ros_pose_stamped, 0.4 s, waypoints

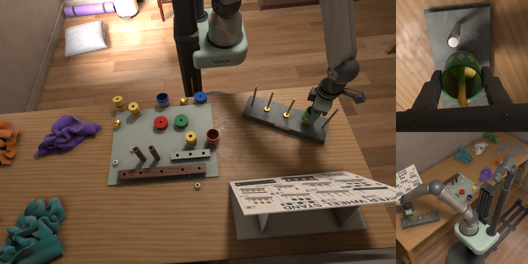R 315 -429 101, 0 0 -100, -46 -89 1, 51. Base. Camera -83 -857 833, -3 47 -88, 100 -6 -6
pose: {position: {x: 0.3146, y: -0.4289, z: 0.1015}, orientation: {x: 0.971, y: -0.237, z: 0.000, w: 0.003}}
gripper: {position: 0.0509}
base: {forward: 0.0000, left: 0.0000, turn_left: 0.000}

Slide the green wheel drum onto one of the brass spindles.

pose: {position: {x: 0.3149, y: -0.4289, z: 0.0837}, orientation: {x: 0.971, y: -0.237, z: 0.000, w: 0.003}}
gripper: {position: 0.0381}
base: {forward: -0.0002, left: 0.0000, turn_left: 0.000}
